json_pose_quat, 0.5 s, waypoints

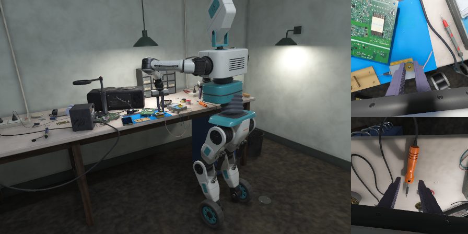R 425 -227 78, 36 -14 -92, 37 93 0, 46. L 477 210 47, 0 -1 -100, -35 -94 1, 21. Base. Camera -920 1299 566, 71 -63 -31, -67 -74 -4
{"right": {"position": [0.425, -0.227, 0.078], "rotation": [0.192, 0.185, 0.963, -0.036], "gripper": 0.046}, "left": {"position": [0.477, 0.210, 0.047], "rotation": [0.003, 0.984, -0.179, -0.001], "gripper": 0.021}, "base": [0.000, 0.000, 0.000]}

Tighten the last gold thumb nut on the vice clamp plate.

{"left": {"position": [0.477, 0.211, 0.048], "rotation": [0.003, 0.966, -0.260, -0.001], "gripper": 0.036}}
